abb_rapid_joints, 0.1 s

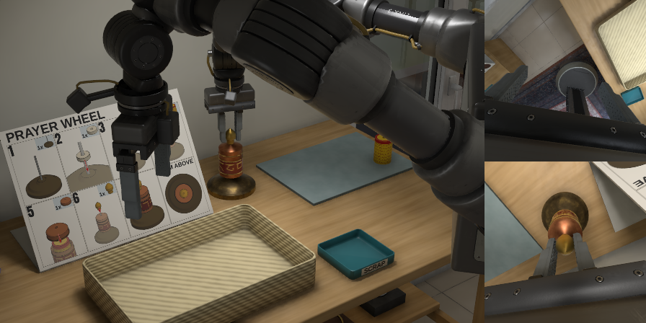R joints 97 32 -129 46 -66 28 -11, 640 -477 143, 0 0 -100, 87 49 0, 26. L joints 135 26 -124 85 -83 40 140, 552 282 433, 0 0 -100, 0 -100 0, 110. Torso joints 757. Base. Camera 188 1190 982, 22 -86 -47, -97 -24 -1
T_ROB_R: MoveAbsJ [96.8,32.2,-129.2,46.3,-66.5,28.1,-11.3], vmax, fine, tool0;
T_ROB_R: g_MoveTo 25.7;
T_ROB_L: MoveAbsJ [134.6,25.5,-123.9,85.1,-83.2,40.1,139.8], vmax, fine, tool0;
T_ROB_L: g_MoveTo 110.0;
Set_torso [756.7];
Set_base [0.0,0.0,0.0];

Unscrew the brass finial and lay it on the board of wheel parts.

T_ROB_R: MoveAbsJ [98.0,31.9,-132.2,47.5,-64.6,30.0,-40.0], vmax, fine, tool0;
T_ROB_R: g_MoveTo 0.0;
T_ROB_L: MoveAbsJ [134.8,25.5,-124.0,85.0,-83.3,40.3,139.6], vmax, fine, tool0;
Set_torso [755.2];
